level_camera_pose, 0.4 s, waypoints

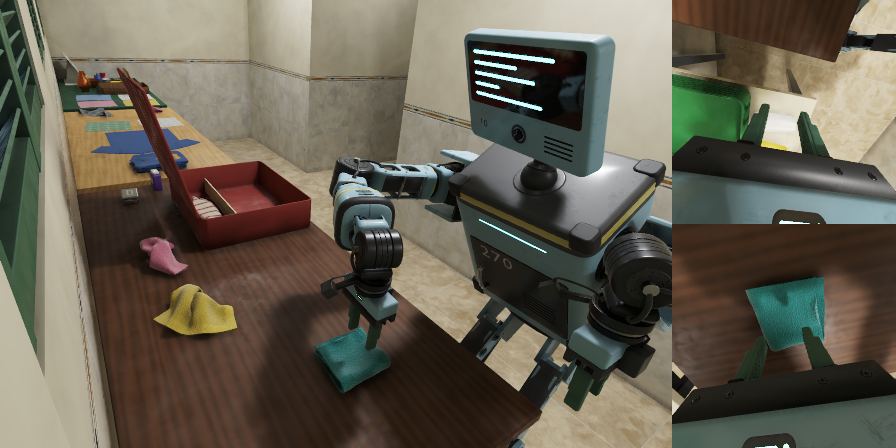R 88 554 614, -4 100 8, -54 -9 84, 50. L 382 446 396, 2 100 0, 85 -2 53, 41. Base. Camera 654, 3 45 89, 100 -6 0
R522638404496600508446491584050 L596611349502600500585498553041 B500500500

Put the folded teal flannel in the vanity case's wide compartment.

R527643397489598518446480582050
